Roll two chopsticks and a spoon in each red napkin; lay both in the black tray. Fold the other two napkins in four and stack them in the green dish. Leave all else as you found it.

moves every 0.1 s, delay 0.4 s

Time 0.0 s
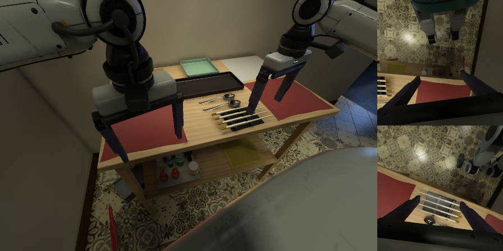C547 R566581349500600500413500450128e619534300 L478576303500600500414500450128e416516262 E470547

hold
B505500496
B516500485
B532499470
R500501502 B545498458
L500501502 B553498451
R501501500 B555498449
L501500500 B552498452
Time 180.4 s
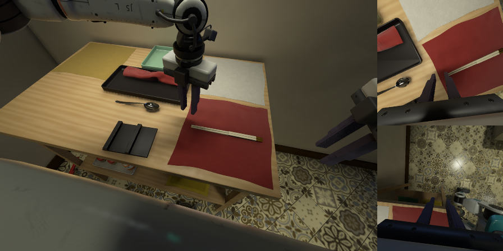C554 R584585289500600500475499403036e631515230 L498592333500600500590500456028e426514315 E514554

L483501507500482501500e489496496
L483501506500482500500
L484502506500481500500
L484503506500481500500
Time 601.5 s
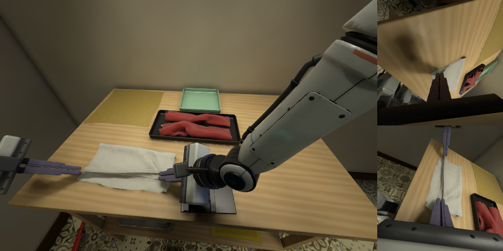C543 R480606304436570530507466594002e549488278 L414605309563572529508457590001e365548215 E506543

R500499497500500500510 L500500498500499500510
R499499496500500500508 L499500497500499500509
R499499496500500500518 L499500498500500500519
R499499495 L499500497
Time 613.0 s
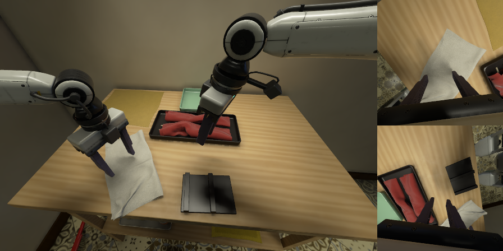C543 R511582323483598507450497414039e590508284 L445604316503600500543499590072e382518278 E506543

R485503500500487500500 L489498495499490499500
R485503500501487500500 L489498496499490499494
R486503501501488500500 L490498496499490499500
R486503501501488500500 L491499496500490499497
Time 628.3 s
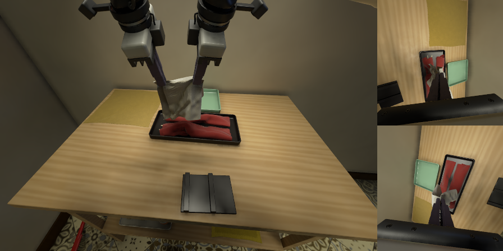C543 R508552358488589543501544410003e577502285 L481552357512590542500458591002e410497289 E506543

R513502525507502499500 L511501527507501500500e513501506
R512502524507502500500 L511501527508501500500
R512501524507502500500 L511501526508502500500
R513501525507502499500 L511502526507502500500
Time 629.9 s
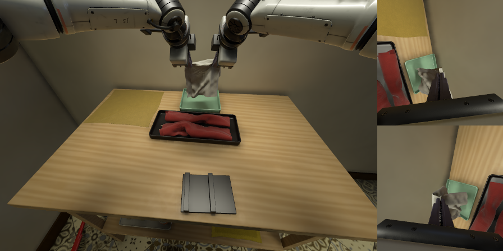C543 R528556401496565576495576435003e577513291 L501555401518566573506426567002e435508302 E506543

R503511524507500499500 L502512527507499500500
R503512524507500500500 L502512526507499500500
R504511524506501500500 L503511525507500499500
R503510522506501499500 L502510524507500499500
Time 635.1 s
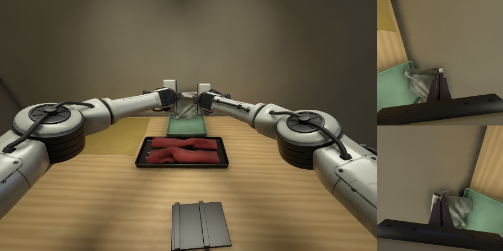C534 R511579429486535593501594465003e553541301 L485574428510535593499406535002e441539301 E500534

R501513487491500499500 L500513486491500500500
R500513486491500499500 L499513486491500500500
R500512486491500500500 L499513485492500500500
R501512487491500500500 L500513485492500500500
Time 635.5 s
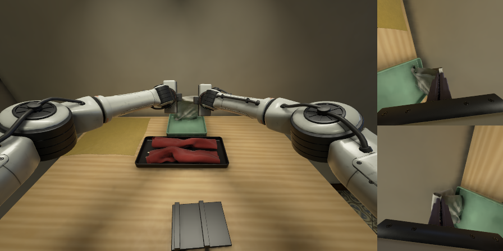C534 R511583424486545588501589454003e559538301 L486578422511546588499411546002e437537301 E500534

R501512487492500500500 L500513486491500500500
R501513487492500500500 L500513486491500500500
R501513487491501500500 L500513486491500500500
R500513486491501499500 L499513486492499500500
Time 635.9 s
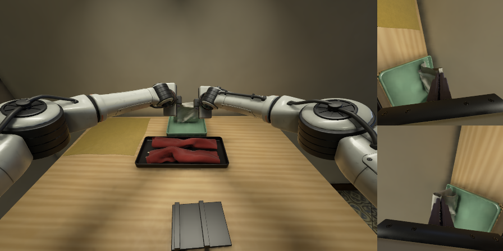C534 R511588418486556582501583444003e561537301 L486584416511555583499417556002e435537301 E500534

R500512486492500499500e500497500 L499513486492499500500
R501513486492500500500 L500513485491500500500
R502512487491500500500 L500512485491500500500
R501513486491500500500 L500513485491500500500
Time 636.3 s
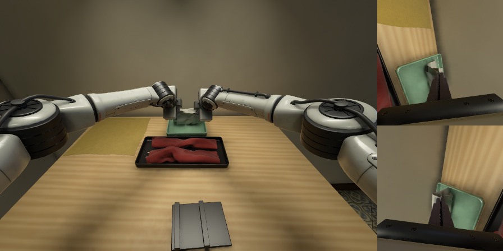C534 R511594412487567573501574433003e562537301 L486590410511566574498426567002e433537300 E500534

R500512486491500499500 L500513486491500500500
R501512486491500499500 L500513486492500500500
R501513486492500500500 L500512485492500500500
R501512487492501500500 L500512485492500500500
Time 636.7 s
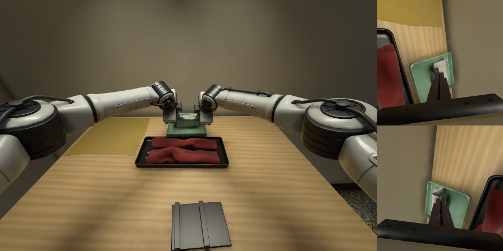C534 R512599406487575564502565424003e563537301 L486596403511575565498435576002e433537300 E500534

R500511488492501500500 L499511487492500500500
R500508491494500499500 L499509491494500500500
R501505495497500499500 L500505494496500500500
R501503497 L500502497
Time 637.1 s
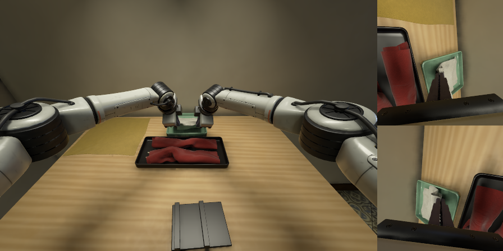C534 R512604400487583554502555416003e562539301 L486601397511583555498445583002e433538300 E500534

hold
R501500500500500500500
hold
R501499501
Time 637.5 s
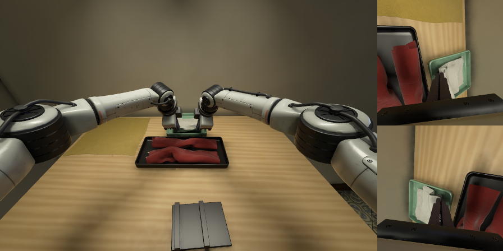C534 R512607397488586549502550413003e561539301 L486604394512586550498450587002e433539301 E500534

R500498503 L499499502501500500500
R500496505502500500500 L499496504502500500500
R500494507505500500500 L499493508504500501500
R501490510506501500500 L499490511506500501500
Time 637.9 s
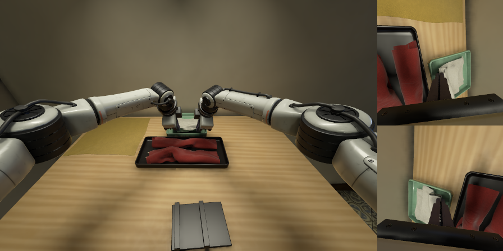C534 R512607397487586549502550413003e562539301 L486604394512586550498450587002e433539301 E500534

R501488512507501500500 L499489513507499500500
R500487513507500500500 L498488514507499500500
R500488513507500500500 L499487515508500500500
R500488513507500500500 L499488514508500501500
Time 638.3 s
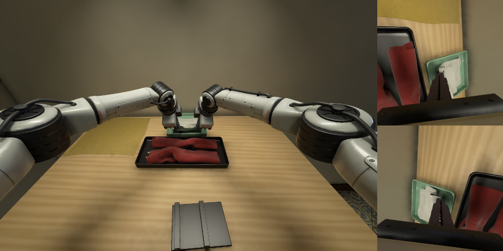C534 R512605399487584553502554416003e562539301 L486602396511584553499446584002e433539301 E500534

R500488513508500500500e501494499 L499488514508500501500
R500488513508500500500 L499488514507500500500
R500488513507500500500 L499488514507499500500
R500488513507500501500 L499488514508499500500
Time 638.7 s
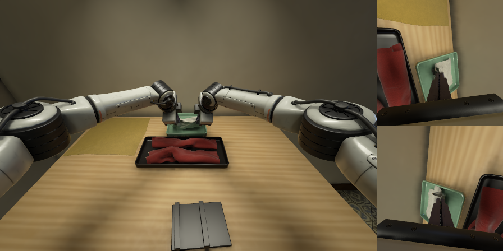C534 R512599405487578562502562422003e562538301 L486597402511577562498437578002e433538301 E500534

R500488513507501501500 L499488514508500501500
R501488514508501500500 L500488514507500500500
R500488514508500500500 L500489514507500500500
R500489513507500500500 L500490514508500500500
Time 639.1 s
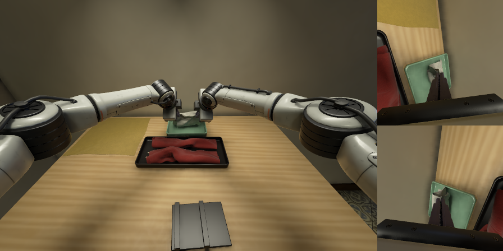C534 R511593411486569571501571430003e562536301 L485591409510569571498428570002e435537301 E500534

R500489513507500500500 L499489514508500500500
R500488513508500500500 L499488514507500500500
R500488513508501500500 L500488514507500500500
R500489514507501500500 L500489514508500501500
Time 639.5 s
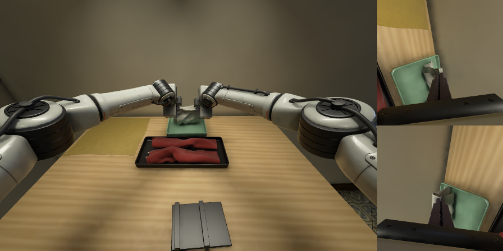C534 R511588417486561578501579438003e560537301 L485586415510561579499421561002e436538301 E500534

R500489514507500500500 L499489514508500501500
R500490512507500500500 L499490513507500500500
R501493509505500500500 L500492509505500500500
R500496505503500500500 L499495506503499500500
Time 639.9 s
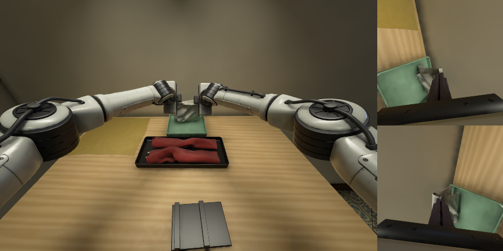C534 R511583423486552584501585447003e557538301 L485581421510552585499415553002e439538301 E500534

R500497503
hold
hold
hold
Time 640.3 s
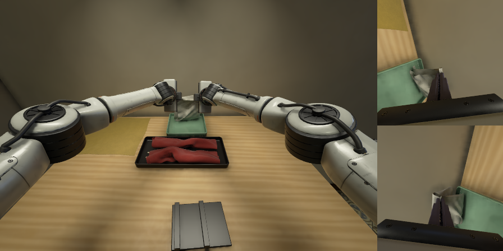C534 R511580426486546588501589454003e555539301 L485578426510546588499411546002e442539301 E500534

R501500500 L500500500
hold
hold
hold
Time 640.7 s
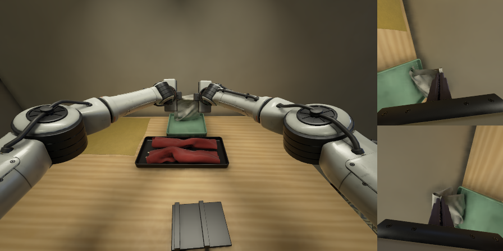C534 R511580427486545588501589454003e555539301 L485577426510545589499411546002e442540301 E500534

hold
hold
hold
R500501499 L500501500
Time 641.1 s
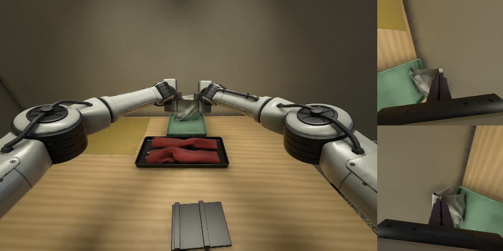C534 R511580427486545588501589454003e555539301 L485577426510545589499411546002e442540301 E500534

R500503499 L499502499
R500505498499500500500 L499504498499500500500
R499507496498500500500 L498506498498500500500
R498508496498501500500 L498507497498500500500
R498509496498501499500 L498507497498500500500
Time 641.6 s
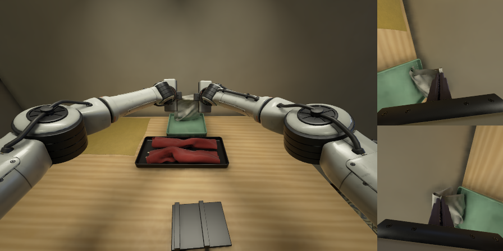C534 R511580426486545588501589454003e555539301 L485578426510545589499411546002e442540301 E500534

R498509496498500499500 L498507497498500500500
R499508496498500500500 L499506497498500500500
R499508496498500500500 L499506497498500500500
R499508496e500497500 L499506497
